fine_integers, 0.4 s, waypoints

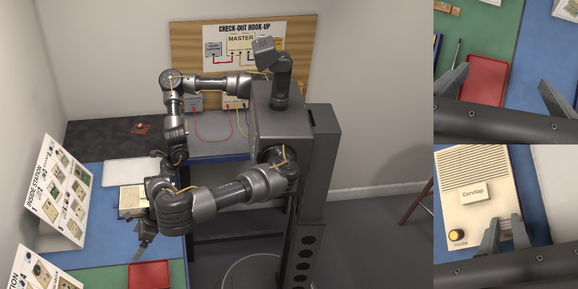R 518 -95 67, 51 7 -86, 12 -99 0, 19. L 546 283 154, 47 6 -88, 13 -99 0, 110. Base. Camera 276 1252 1382, -1 -78 -63, -100 1 0
51765,-9549,6748,-29875,-1784,-8268,1905,54648,28349,15448,-30111,-1975,-7524,11000,0,0,0

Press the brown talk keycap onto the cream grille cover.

51779,-9542,5570,-29895,-2027,-8272,0,54701,28278,15419,-30112,-1974,-7513,11000,-1,0,0
